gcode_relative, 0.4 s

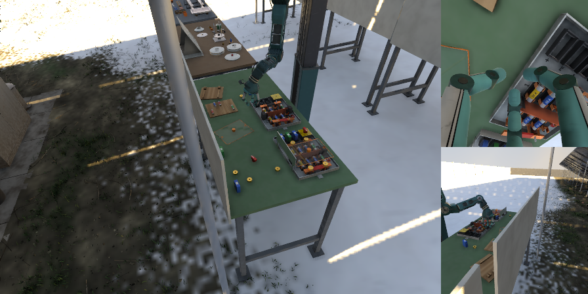R 283 294 938, -1 0 -100, -97 -24 1, 30, tips 0 -23 153, 20 11 153, -20 12 153. Base. Camera 408 1679 1890, 6 -72 -69, -100 1 -9

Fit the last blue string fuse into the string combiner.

G91 G1 X108.3 Y-54.5 Z-0.1 A0.1 B0.0 C0.5 S29.8
